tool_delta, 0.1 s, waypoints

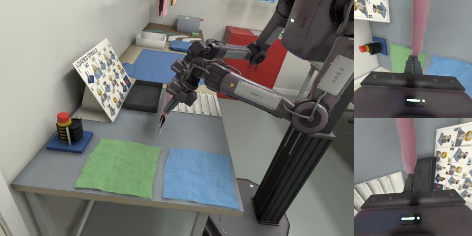R 30 442 949, -48 88 3, -88 -48 5, 2. L 17 442 727, -47 88 3, 88 47 -4, 2. Base. Camera 606, 7 55 84, 99 -12 0

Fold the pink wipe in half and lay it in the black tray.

R502527503499500500502 L500474506506500500498 B500500500
